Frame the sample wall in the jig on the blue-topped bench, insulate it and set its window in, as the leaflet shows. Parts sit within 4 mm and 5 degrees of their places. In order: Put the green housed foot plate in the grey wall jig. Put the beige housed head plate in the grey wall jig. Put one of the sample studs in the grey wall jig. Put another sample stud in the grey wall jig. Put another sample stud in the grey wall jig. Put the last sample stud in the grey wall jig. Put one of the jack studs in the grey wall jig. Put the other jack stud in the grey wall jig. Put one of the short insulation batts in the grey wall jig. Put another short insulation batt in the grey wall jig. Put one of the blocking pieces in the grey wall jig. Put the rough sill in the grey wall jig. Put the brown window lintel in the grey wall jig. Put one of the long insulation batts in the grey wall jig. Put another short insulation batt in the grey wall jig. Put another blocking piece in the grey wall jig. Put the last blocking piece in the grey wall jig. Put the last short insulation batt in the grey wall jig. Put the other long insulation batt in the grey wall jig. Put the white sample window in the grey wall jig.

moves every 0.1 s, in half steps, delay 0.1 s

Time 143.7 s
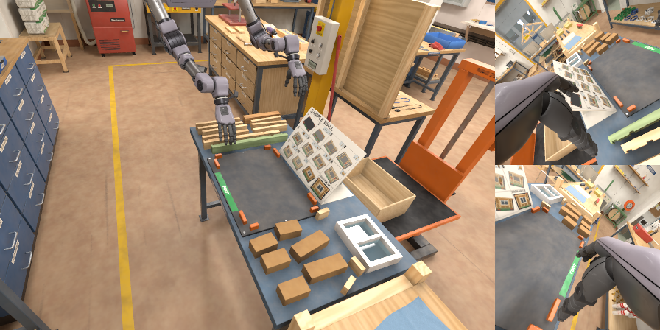C539 R490669514500600500535500406096t515488623i526605624m505606625r484606622l460602603e424595591 L569639582500600500465500594096t515512623i526395624m505394625r484394622l460398603e529605678

hold
R497500499
R493502494497504499500
R482504484493510494500
R468506475489516492500
R455506466485520487500
R443504458481526482500
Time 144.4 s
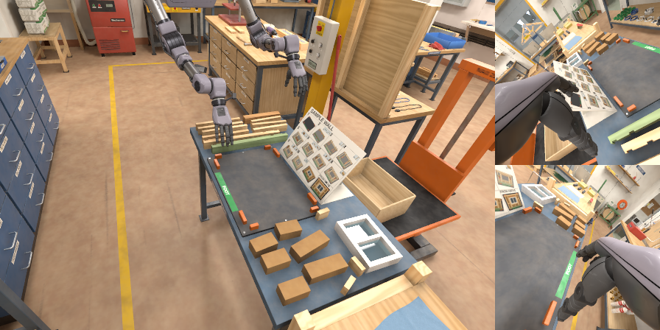C539 R487669511503600495529495404096t515488623i526605624m505606625r484606622l460602603e421597592 L569639582500600500465500594096t515512623i526395624m505394625r484394622l460398603e529605678

R430500453477528480500
R417494450471528476500
R410484449465526472500
R403470453460522470500
R405452458453514469500
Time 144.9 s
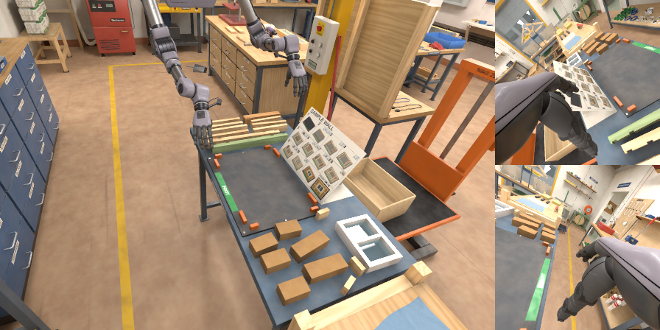C539 R468668497520593470501469405096t515488623i526605624m505606625r484606622l460602603e409605597 L569638582500600500465500594096t515512623i526395624m505394625r484394622l460398603e529605678

R410432467448502469500
R421410482443488472500
R437396503442470476500
R461396529448452487500e425516537
R475406551458442500500e428510536
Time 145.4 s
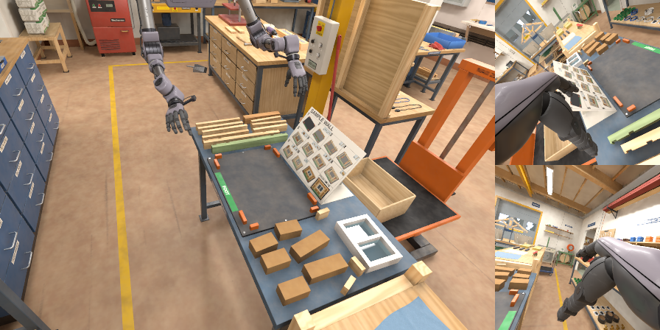C539 R447647489544562435491431428096t515488623i526605624m505606625r484606622l460602603e390613607 L569638582500600500465500594096t515512623i526395624m505394625r484394622l460398603e529605678

R486426570470436512500e432506534
R490454582486436522500
R480480589497438532500
R467502590509446542500
R451516585518458549500
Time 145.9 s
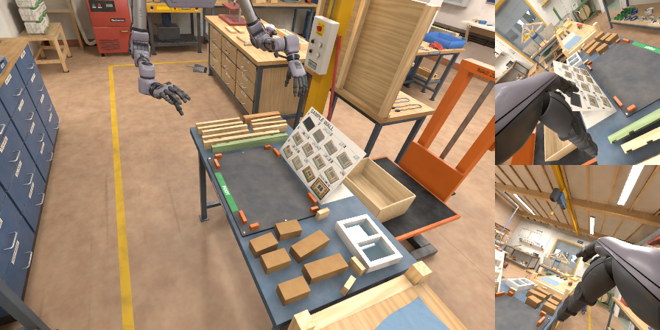C539 R443631509570557456535420452096t515488623i526605624m505606625r484606622l460602603e372614616 L569639582500600500465500594096t515512623i526395624m505394625r484394622l460398603e529605678

R437524578525470553500
R424524569525480554500
R418520556525492554500
R416512546524500551500
R415506540522508547500
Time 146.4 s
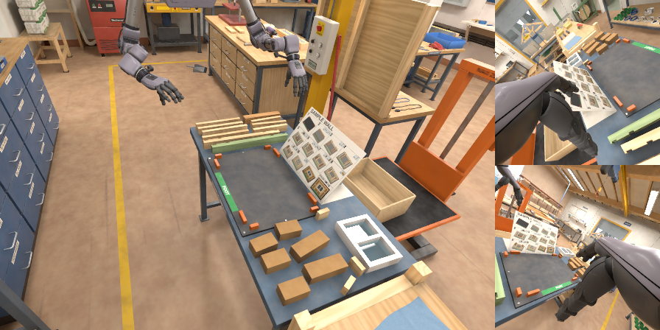C539 R424637530542590486577457453096t515488623i526605624m505606625r484606622l460602603e358612622 L569639582500600500465500594096t515512623i526395624m505394625r484394622l460398603e529605678

R420500533518512543500
R430494526513514538500
R442490518510514531500
R455490512506514522500
R468494508504510514500
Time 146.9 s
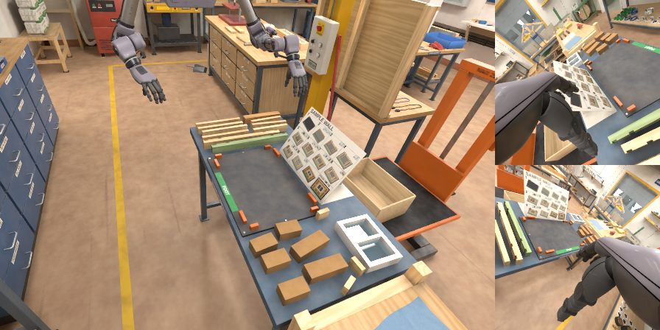C539 R404637538507600498580493440096t515488623i526605624m505606625r484606622l460602603e349609624 L569639582500600500465500594096t515512623i526395624m505394625r484394622l460398603e529605678

R485498505503504507500
hold
hold
hold
hold
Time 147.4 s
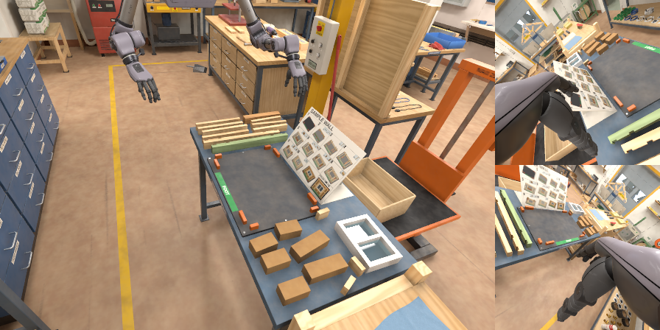C539 R399637540500600500577500437096t515488623i526605624m505606625r484606622l460602603e347608625 L569639582500600500465500594096t515512623i526395624m505394625r484394622l460398603e529605678

Lr500505501
Lr502528499l503515506
Lr505559477l510545501
Lr504558451l513562476
Lr502533448l509545453
Ll503518460
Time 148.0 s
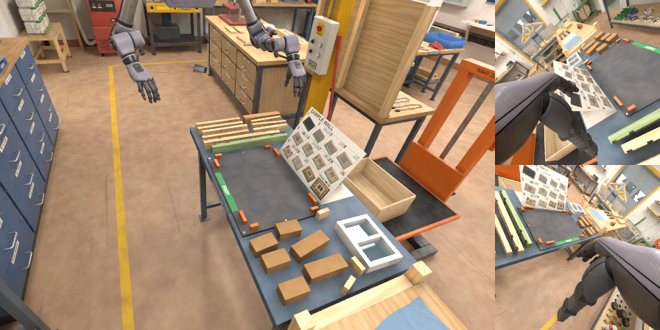C539 R399637539500600500577500437096t515488623i526605624m505606625r484606622l460602603e347608625 L569639582500600500465500594096t515512623i526395624m505394625r489459586l472456593e529605678

Lr500501492
Lr500500497l500500495
L494504501t500497501i500502501m500503500l500499496
L476514500t500494501i499506501m500506500r500499498
L456526501t500491501i499509501m500509500
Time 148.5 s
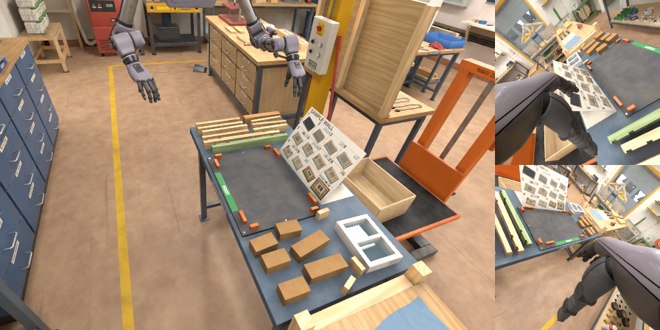C539 R399637539500600500577500437096t515488623i526605624m505606625r484606622l460602603e347608625 L568639582500600500465500594096t515511623i526396625m505395625r489460566l473463561e528605678

L439538502t500490500i499510500m500510500
L430542502t500490500i499510500m500511500
L437536503t500490500i499510500m500511500
L461524501t500489500i499510500m500511500
L482512500t500489500i499510500m500511500
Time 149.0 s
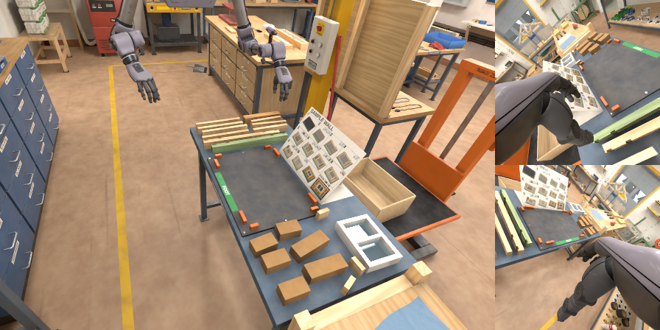C539 R399637539500600500577500437096t515488623i526605624m505606625r484606622l460602603e348608625 L552648582500600500465500593068t515495624i524413626m505412625r489460566l473462560e511612677

Lt500489500i499510500m500511500
Lt500489500i499511500m500511500
Lt500491500i500505500m500505500
Lt500498500i500505500m500505500
Lt500498500 B500497500
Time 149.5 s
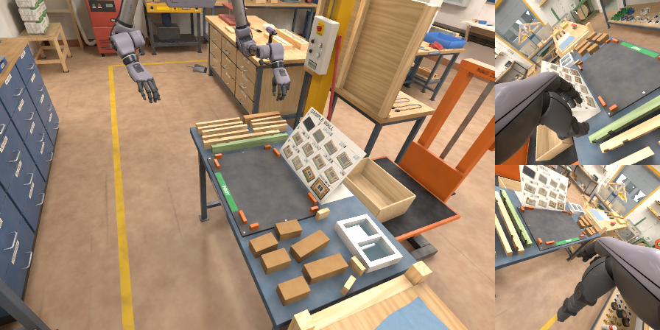C539 R399637539500600500577500437096t515488623i526605624m505606625r484606622l460602603e347608625 L551649582500600500465500594039t515480624i523427626m505427625r489460566l473462560e508613677

Lm500501500 B501487500
Lt500492499i500505499m500503499r500500498l500500499 B503472500
Lt500499500i500501500m500501500r500500501l500501500 B505457499
Lt499500500r500500501 B506449499
Lt500502500i500498500r500500501 B506446499
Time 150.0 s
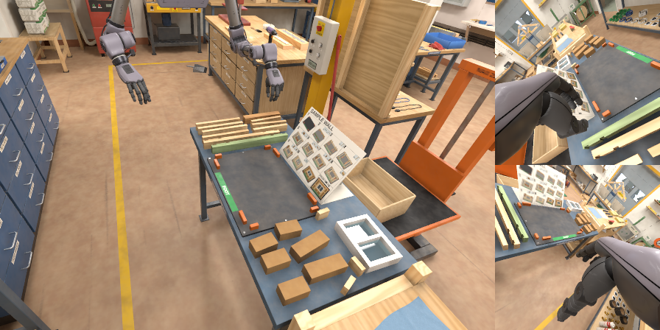C539 R387637534500600500577500437096t515488623i526605624m505606625r484606622l460602603e338608620 L540649576500600500465500594030t515476624i522431625m505430625r489460566l473463559e499613672

B505452500
Ll500499500 B503464500
B502479500
hold
hold
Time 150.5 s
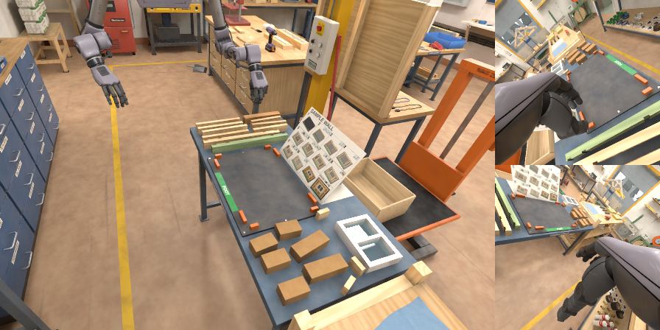C539 R369636525500600500577500437096t515488623i526605624m505606625r484606622l460602603e318608610 L521649567500600500465500594032t515477624i523429625m505430625r489460566l473462560e479613662

hold
L498500501
hold
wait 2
R500502500 L500502500
R500512500e500512500 L500512500e500512500
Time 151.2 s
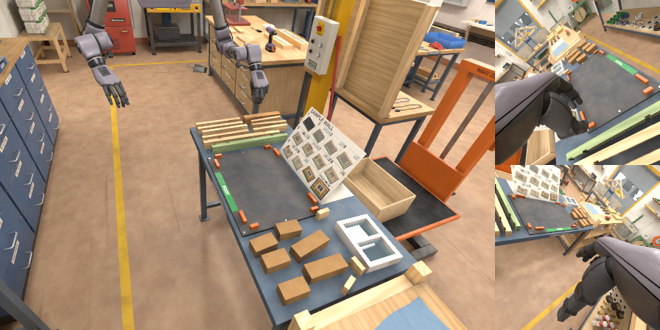C539 R370637525500600500577500437096t515488623i526605624m505606625r484606622l460602603e319608610 L522649567500600500465500594032t515477624i523429625m505430625r489460566l473462560e479613662

R500524500e500524500 L500524500e500524500
R500536500e500536500 L500536500e500536500
R500544500e501542502 L500544500e498540501
R500552500e504546503 L500552500e497544499
R500550500e504544503 L500550500e498544501
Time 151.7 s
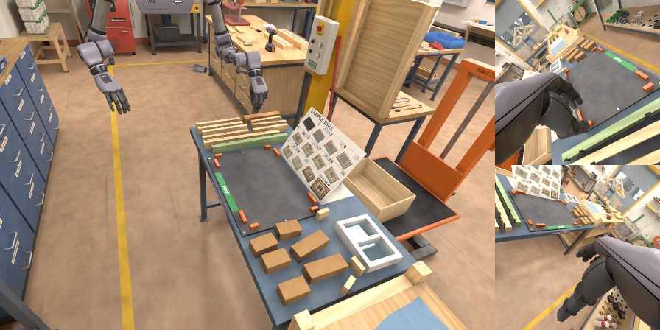C539 R370644525500600500577500437096t515488623i526605624m505606625r484606622l460602603e319615611 L522656567500600500465500594032t515477624i523429625m505430625r489460566l473462560e479620662

R500544500e501542502 L500544500e500542500
R500544500e500542500 L500542500e500542500
R500542500e500542500 L500542500e500542500
R500542500e500544500 L500544500e500542500
R500540500e499542498 L500540500e500542500
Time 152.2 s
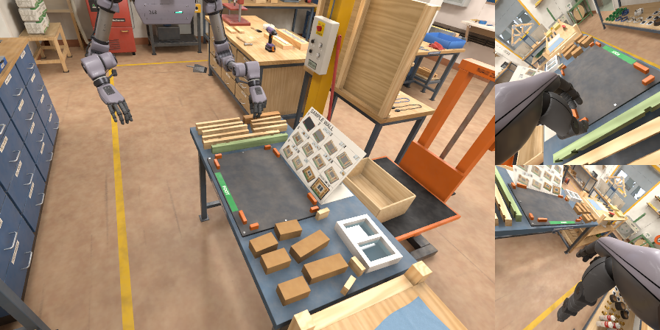C539 R370658525500600500577500437096t515488623i526605624m505606625r484606622l460602603e319627611 L522670567500600500465500594032t515477624i523429625m505430625r489460566l473462560e479631662

R500538500e500540500 L500538500e500540500
R500540500e500540500 L500540500e500540500
R500540500e500540500 L500540500e500540500
R500542500e500542500 L500542500e500542500
R500540500e500542500 L500540500e500542500
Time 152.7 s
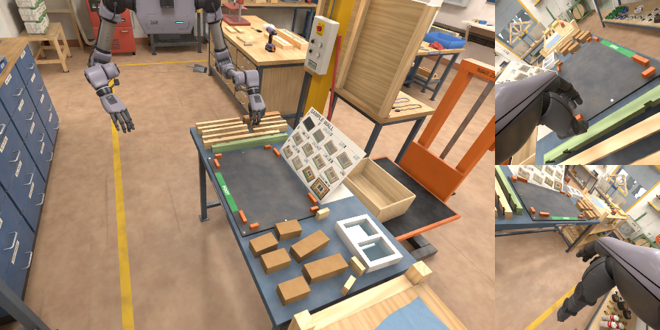C539 R370668525500600500577500437096t515488623i526605624m505606625r484606622l460602603e319638611 L522681567500600500465500594032t515477624i523429625m505430625r489460566l473462560e479642662

R500538500e500542500 L500538500e500542500
R500538500e499542498 L500538500e500542500
R500534500e496540497 L500534500e502542499
R500524500e494534496 L500524500e504536500
R500512500 L500512500
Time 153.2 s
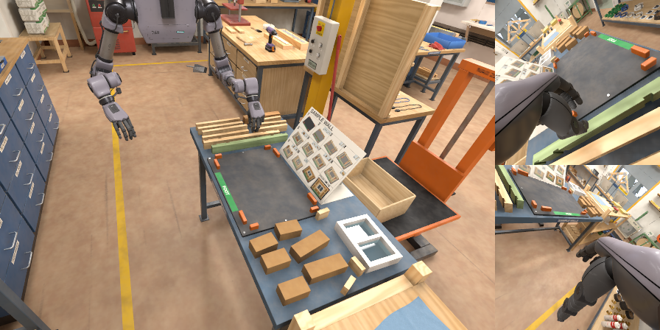C539 R370678525500600500577500437096t515488623i526605624m505606625r484606622l460602603e319649611 L522690567500600500465500594032t515477624i523429625m505430625r489460566l473462560e479653662

hold
hold
hold
hold
L500526500
L502550499
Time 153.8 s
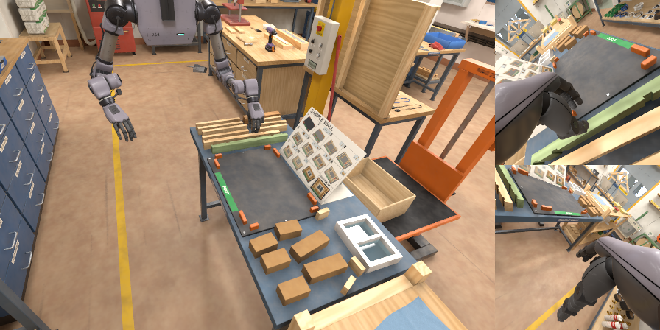C539 R370679525500600500577500437096t515488623i526605624m505606625r484606622l460602603e318651610 L522691567500600500465500594032t515477624i523429625m505430625r489460566l473462560e479656662

L503566501
L503564501
L503554501
L500538500
L500528500
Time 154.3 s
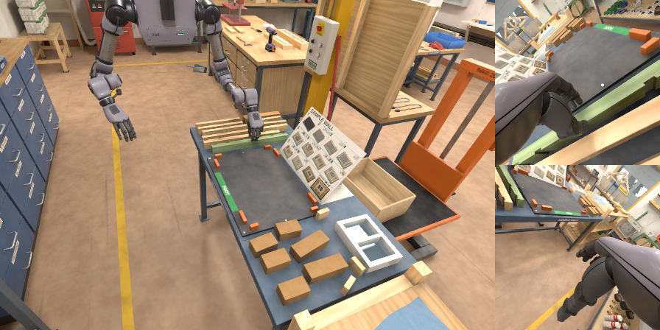C539 R370679525500600500577500437096t515488623i526605624m505606625r484606622l460602603e318651610 L523706568500600500465500594032t515477624i523429625m505430625r489460566l473462560e476656661

L500522500
L500510500
hold
hold
Lt500498500i500503500m500504500
Lt500494500i500504500m500505500
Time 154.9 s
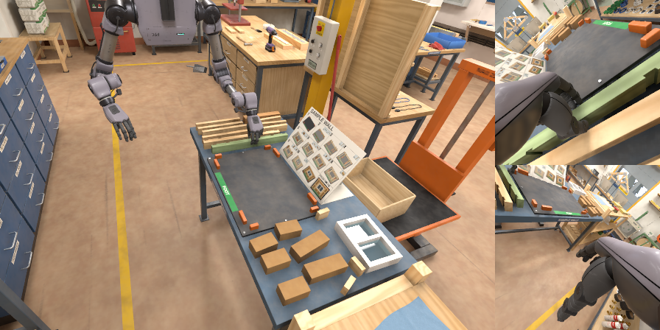C539 R370679525500600500577500437096t515488623i526605624m505606625r484606622l460602603e318651610 L523711567500600500465500594032t515477624i523429625m505430625r489460566l473462560e475657661

Lt500496500i500504500m500505500
Lt500502500i500505500m500505500
Lt500503500i500504500m500504500
Lt500499500i500499500m500501500
Lt501486497i500504498m500505497r500500498l500500499
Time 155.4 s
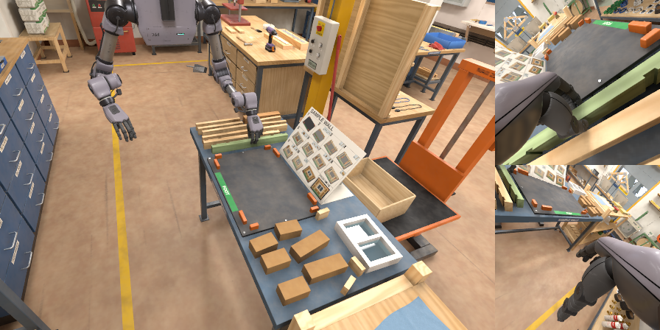C539 R370679525500600500577500437096t515488623i526605624m505606625r484606622l460602603e318651610 L523711567500600500465500594025t515476624i522436625m505436626r489460566l473462560e475657661

Lt502475493i499509497m500510495r500500497l500500497
Lt503469489i499513495m500514493r500500497
Lt503472490i499513496r500500497l500500498
L499490498t503472489m500515493r500500497l500500498
L500472500t503472490i499513496r500500497l500500498
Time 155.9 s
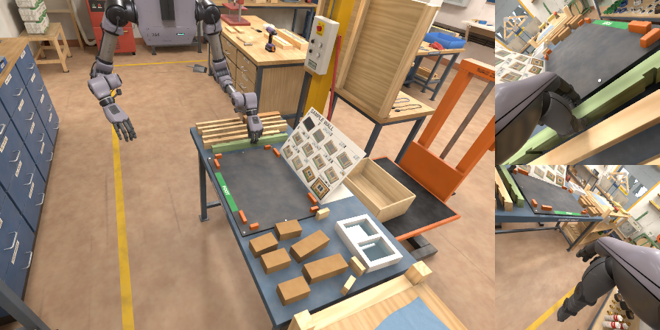C539 R370679525500600500577500437096t515488623i526605624m505606625r484606622l460602603e318651610 L523711568500600500465500594020t515472624i522437624m505437625r489460563l473462557e475657661

L502450499t503474491m500514494r500500497l500500498
L502428499t503476492i499512496r500499497l500500498
L498420505t503478493i499511497m500512495r500499497l500499498
L494424516t502479493i499510497l500499498
L485440543t502480494m500511496r500499498l500499498
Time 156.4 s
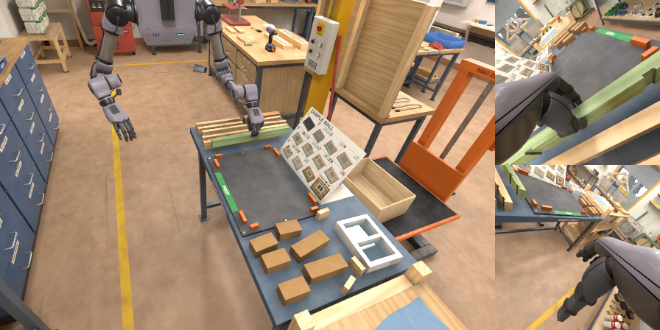C539 R370679525500600500577500437096t515488623i526605624m505606625r484606622l460602603e318651610 L522697568500600500465500594021t515472624i522437625m505437625r488459558l473462554e478656663

L473466574t502481494i499509497
L464486598t502482495m500510496r500499499l500499499
L463494605r500499500l500499499
L462498604t501482495i499508498r500499500
L463500601
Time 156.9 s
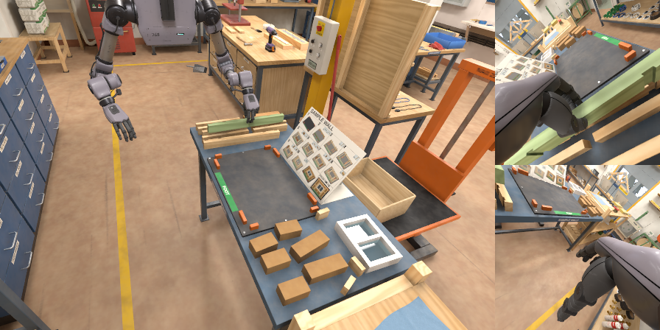C539 R370679525501600500577500437096t515488623i526605624m505606625r484606622l460602603e318651610 L515688588500600500465500594021t515473624i522437625m505437625r488458556l472460551e481649687

L467500590
L474500576
L482500546
L490498520
hold
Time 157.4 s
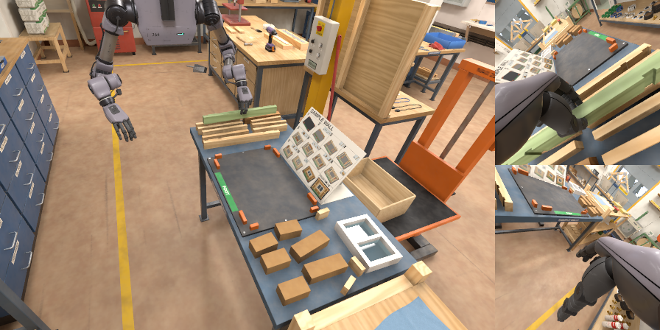C539 R370679525501600500577500437096t515488623i526605624m505606625r484606622l460602603e318651610 L507688609500600500465500594021t515473624i522437625m505437625r488457556l472460551e482632712

L502498499
L502500499
Lt502483495m500509496 B501501497
B503503489
B506505477
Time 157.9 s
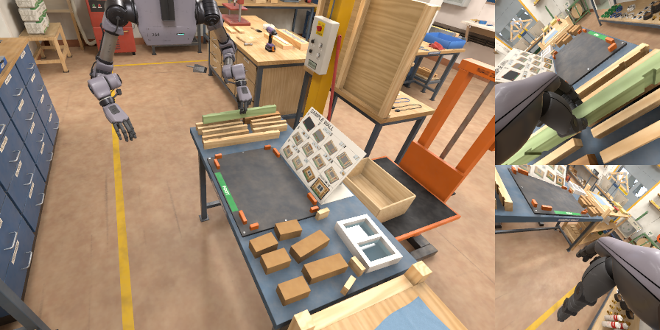C539 R370679525500600500577500436096t515488623i526605624m505606625r484606622l460602603e319651611 L507688609500600500465500594021t515473624i522437625m505437625r488457556l472460551e483632712

B509507464
B512509452
B515511442
B518512435
B520513428
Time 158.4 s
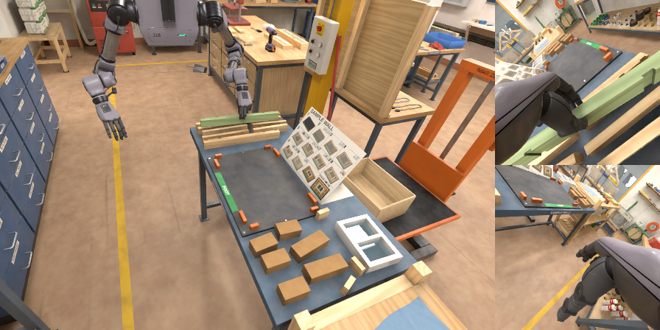C539 R359679527501600500567500426096t515488623i526605624m505606625r484606622l460602603e320651619 L506688591500600500479500598021t515473624i522437625m505437625r488457556l472460551e497632696

B521514423
B521515421
B520515422
B520514423
B519513429
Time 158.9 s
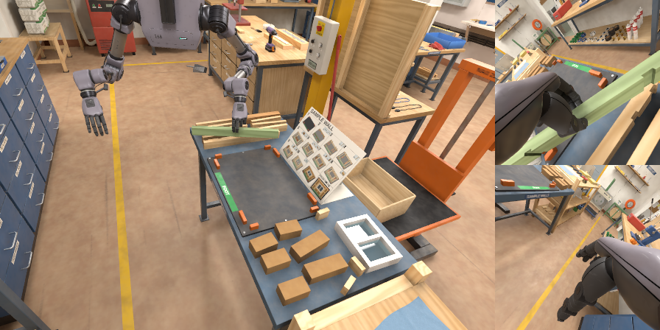C539 R340679535501600500547500412096t515488623i526605624m505606625r484606622l460602603e326651635 L499688560500600500504500600021t515473624i522437625m505437625r488457556l472460551e518632659

B518512435
B515511443
B512509452
B509507463
Lt501482495i499509497m500509497 B507505475
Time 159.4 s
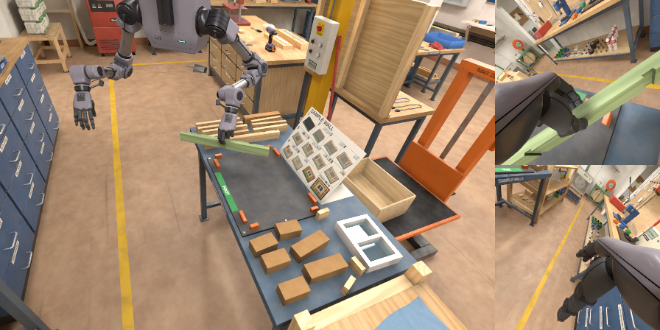C539 R324679547501600500523500403096t515488623i526605624m505606625r484606622l460602603e335651646 L484688530500600500529500596021t515473624i522437625m505437625r488457556l472460551e527632626

B503502488
hold
hold
hold
hold
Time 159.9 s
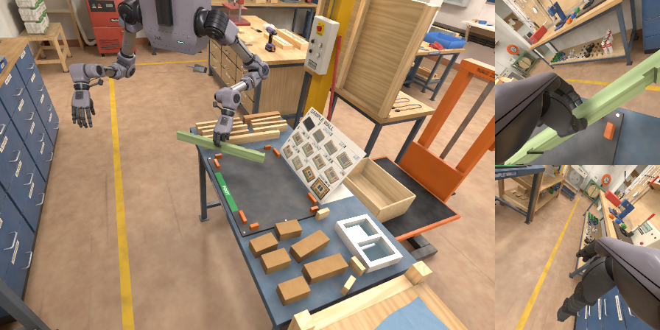C539 R321679550500600500518500402096t515488623i526605624m505606625r484606622l460602603e337651648 L480688526500600500534500594021t515473624i522437625m505437626r488457556l472460551e528632619

hold
hold
L508498483500508500500
L514498465500518500500
L522498443500528500500t501483495i499508497m500508496
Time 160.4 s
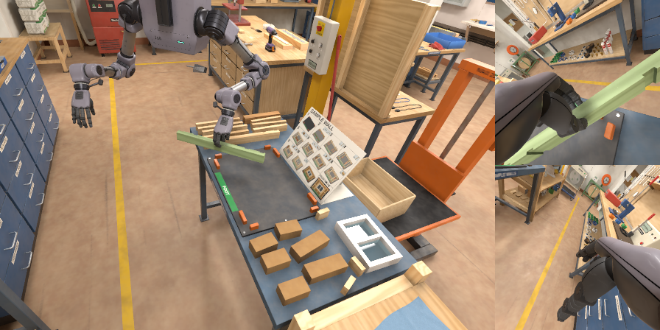C539 R321679550500600500518500402096t515488623i526605624m505606625r484606622l460602603e337651648 L480688525500600500536500593021t515473624i522437625m505437626r488457556l472460551e530630617

L524498434503534501500
L527498430503536501500
L530498427501538502500t502482495
L530498427501538502500t502480494i499509497m500509496
L529498425500536500500
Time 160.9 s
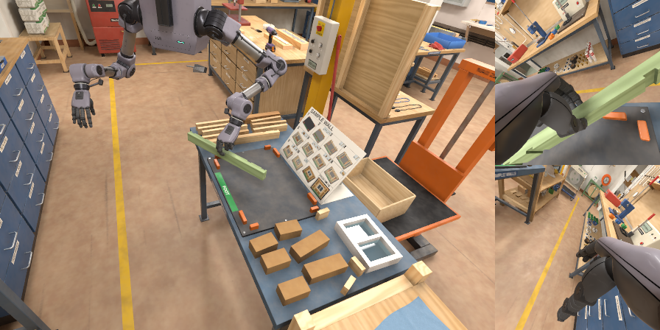C539 R321679550500600500518500402096t515488623i526605624m505606625r484606622l460602603e337651648 L487688508499600502562499578021t515473624i522437625m505437625r488457556l472460551e547615590

L527498426500536500500
L528498427501538502500
L526500428501538502500
L526504428501538502500
L522516439501532502500
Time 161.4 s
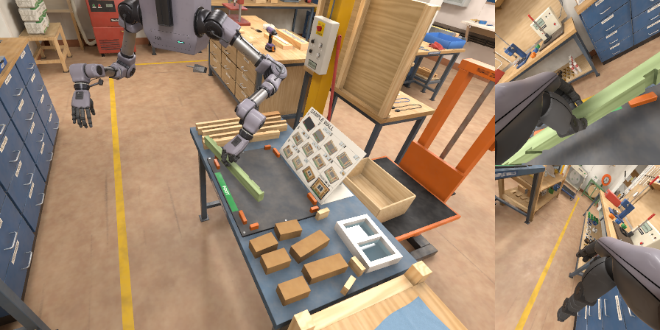C539 R321679550500600500518500402096t515488623i526605624m505606625r484606622l460602603e337651648 L495689488499600502585499553021t515473624i522437625m505437625r488457556l472460551e542619572

L518528450500528500500
L509534472500516500500
L502534490
L502520499
L501508502
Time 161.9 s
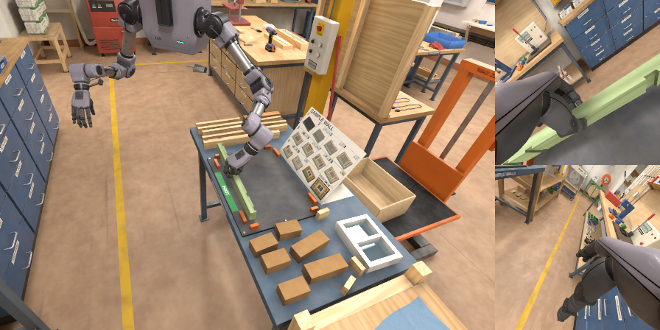C539 R321679550500600500518500402096t515488623i526605624m505606625r484606622l460602603e337651648 L499696478498600503594501535021t514473624i522437625m505437625r488457556l472460551e528631561

L500498500499500498500t503480493m500510496
L500498500
Lt503480494
L499506498499498498500t503479494i499510497
L498512496
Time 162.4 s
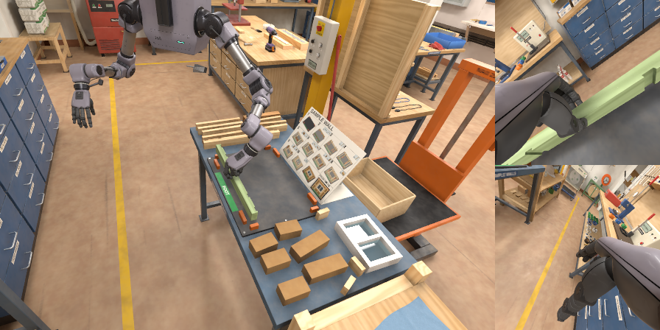C539 R321679550500600500518500402096t515488623i526605624m505606625r484606622l460602603e337651648 L499697478499600503594500535021t515472624i522437625m505437625r488457556l472460551e527632561

L496512497
L497508499
L500510500
L502516499t501481494m500509497
L503512496
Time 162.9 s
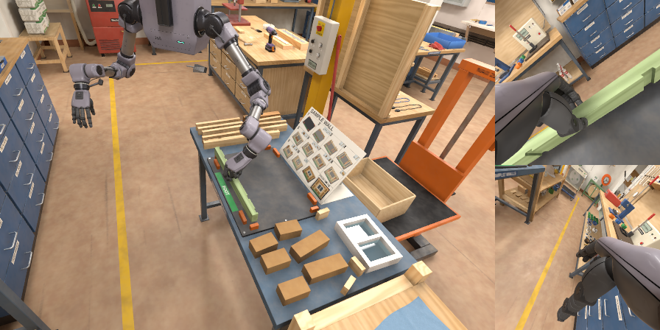C539 R321679550500600500518500402096t515488623i526605624m505606625r484606622l460602603e337651648 L498700478499600503593500536021t516472624i522436625m505437625r488457556l472460551e525634561

L502506495
L502506495
L499508498t502482494i499509497
L500510500
L502512499t502483495
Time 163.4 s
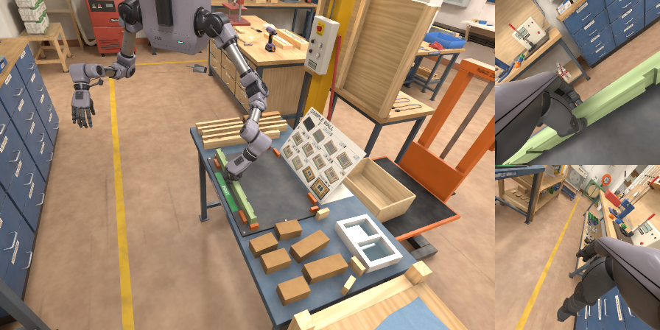C539 R321679550500600500518500402096t515488623i526605624m505606625r484606622l460602603e337651648 L498703477499600503593500536021t515472624i522436625m505436626r488457556l472460551e523635560

Lt502482495
Li499510497
hold
L501498497500498500500
hold
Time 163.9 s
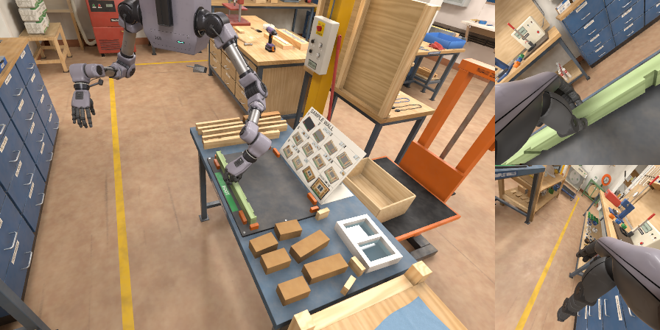C539 R321679550500600500518500402096t515488623i526605624m505606625r484606622l460602603e337651648 L499705477499600503593500536021t515472624i522437625m505437626r488457556l472460551e522636560

hold
L500504500497500499500
L501512502495500498500
L501514502495500498500
L500512500
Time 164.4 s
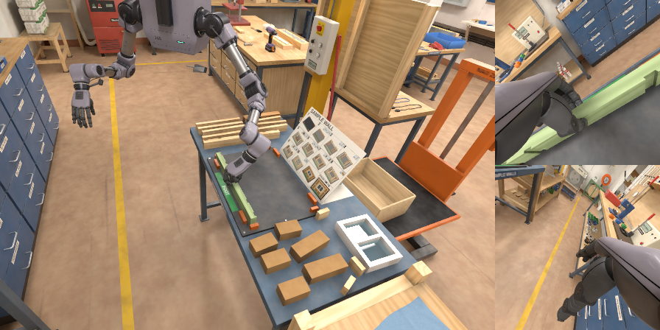C539 R321679550500600500518500402096t515488623i526605624m505606625r484606622l460602603e337651648 L499707478500600500593500536021t515472624i522437625m505437626r488457556l472460551e522636561

L496504497
L494500496
hold
L495500498i499508497m500507497
hold
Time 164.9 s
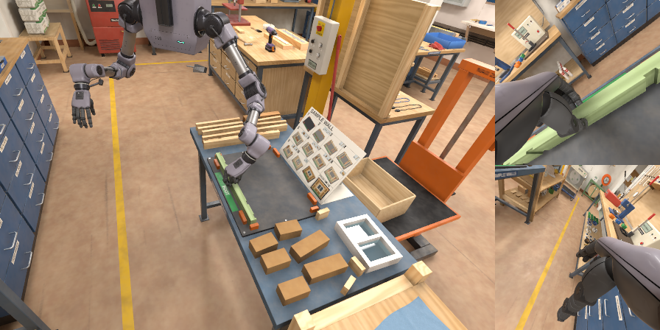C539 R321679550500600500518500402096t515488623i526605624m505606625r484606622l460602603e337651648 L498708477501600500593500536021t515473624i522437625m505437625r488457556l472460551e521637561

hold
L498504501t502486496i500506498m500506498
L496504502t501495499i500502499m500502499
Lt500501500i500499500m500499500
hold
Li500499500m500499500
Lt501500500i500498500m500499500
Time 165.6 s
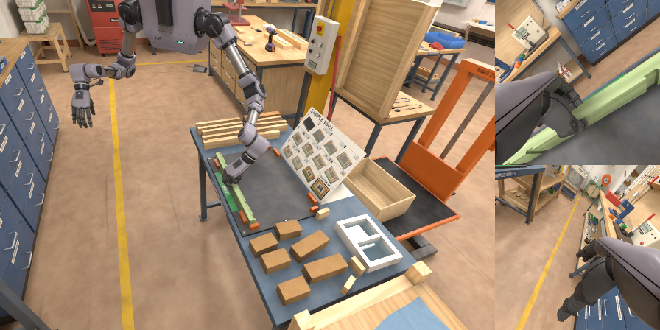C539 R321679550501600500518500402096t515488623i526605624m505606625r484606622l460602603e337651648 L497708477500600499593500536024t514476625i522436624m505436625r488457556l472460551e520637561

L500492500t500502500i500497500m500497500
L500478500t500505500i501494501m500492500r500501503l500501502
L500452500t500504500m500493500r500501505l501502505
L500434500t501502500i500496501r500501505l501502506
L500454500t501499500i500498500r500501505l500501505
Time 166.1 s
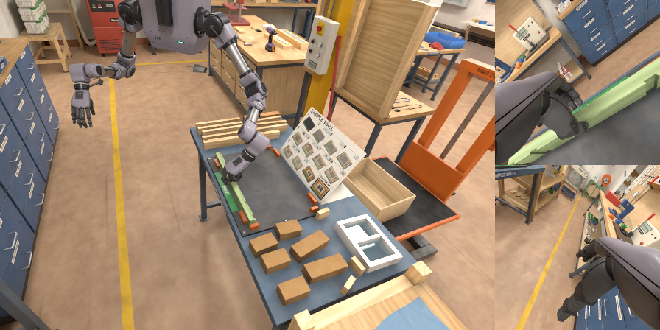C539 R321679550500600500518500402096t515488623i526605624m505606625r484606622l460602603e337651648 L497703477500600499593500537035t514480625i522431625m505429625r488458559l473461553e523635562

L500484500r500501505l500500504
Li500499500r500501504
L500500500t500499500
hold
hold
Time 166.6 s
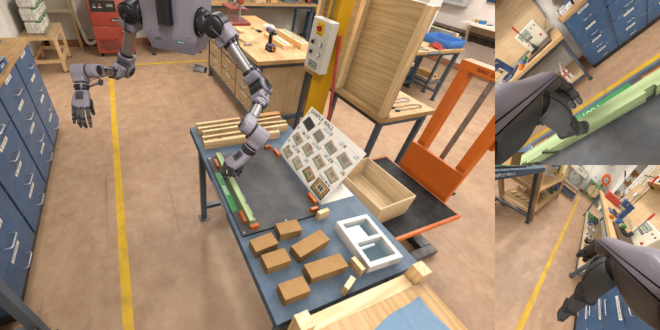C539 R321679550501600500518500402096t515488623i526605624m505606625r484606622l460602603e337651648 L497697477500600500593500537035t515478625i523428625m505428625r489460566l473462559e527632562

L489500518500492500500
L477500540500484500500
L462500564502474499500
L451500576500468500500
L447500584499466503500
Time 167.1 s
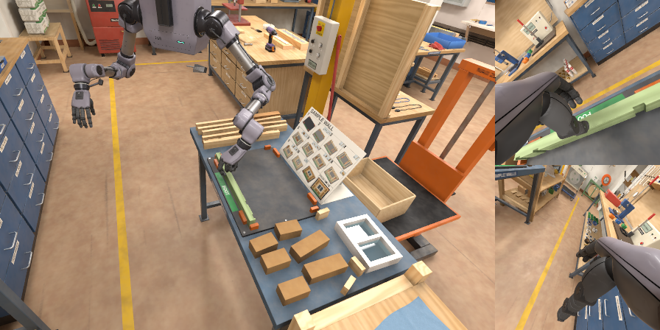C539 R321679550501600500518500402096t515488623i526605624m505606625r484606622l460602603e337651648 L491697487501600500587499550035t515478625i523428625m505428625r489460566l473462559e532632571

L447500584501466502500
L446498583501466502500
L442498584501466502500
L447500584500466500500
L449500581500466500500
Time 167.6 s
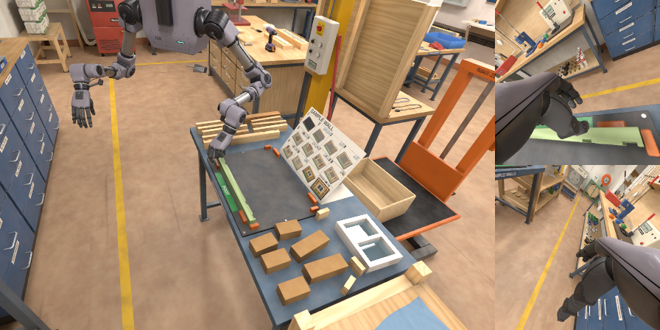C539 R321679550501600500518500402096t515488623i526605624m505606625r484606622l460602603e337651648 L477696509500600500567500574035t515478625i523428625m505428625r489460566l473462559e530636596

L458498566500472500500
L468498550500478500500
L484500527
hold
hold
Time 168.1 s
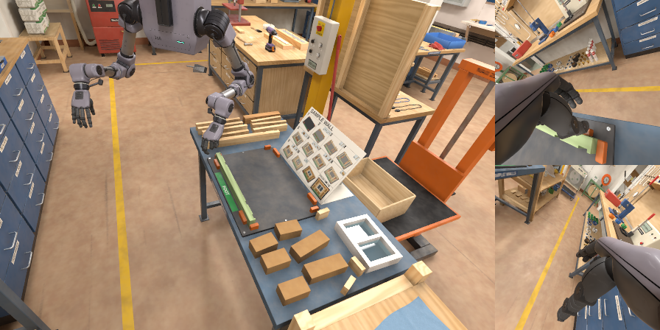C539 R321679550500600500518500402096t515488623i526605624m505606625r484606622l460602603e337651648 L468696523500600500552500586035t515478625i523428625m505428625r489460566l473462559e509645619

hold
B500500501
B500499506
B502498515
B503497525
